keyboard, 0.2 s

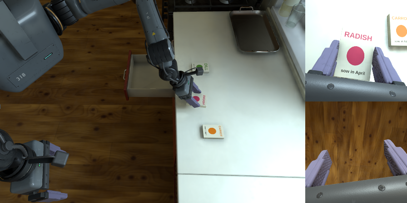R -253 513 116, 15 99 6, 23 3 -97, 94. L 158 738 478, 60 79 -12, -19 0 -98, 59. Camera 1675, -4 84 53, 100 4 0

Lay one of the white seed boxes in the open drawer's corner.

L> a29 r2 w14 e8 x2
